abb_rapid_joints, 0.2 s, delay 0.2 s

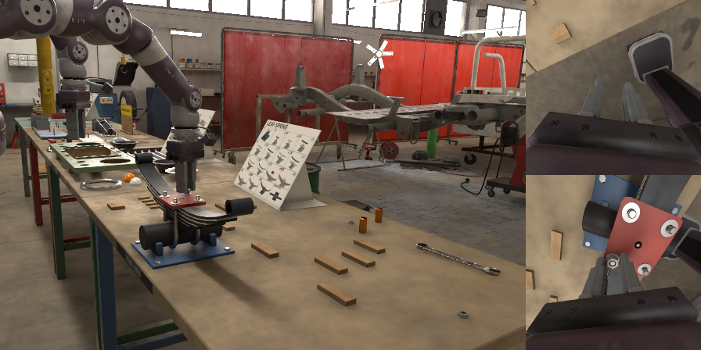R joints -22 62 15 55 1 47 -98, 547 13 152, -1 1 -100, -86 -50 0, 24. L joints 21 1 43 107 -1 29 126, 337 296 265, -1 0 -100, -55 -84 0, 32. Torso joints 858. Base. Camera 120 -1068 425, 51 84 -20, 86 -52 2
T_ROB_R: MoveAbsJ [-22.3,62.5,15.3,54.8,0.6,47.4,-98.3], vmax, fine, tool0;
T_ROB_R: g_MoveTo 24.1;
T_ROB_L: MoveAbsJ [21.0,0.8,43.3,107.4,-0.5,28.9,126.4], vmax, fine, tool0;
T_ROB_L: g_MoveTo 31.8;
Set_torso [858.5];
Set_base [0.0,0.0,0.0];

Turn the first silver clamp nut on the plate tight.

T_ROB_R: MoveAbsJ [-22.4,62.0,15.8,55.1,0.4,46.8,-147.2], vmax, fine, tool0;
Set_base [-0.2,0.1,0.0];
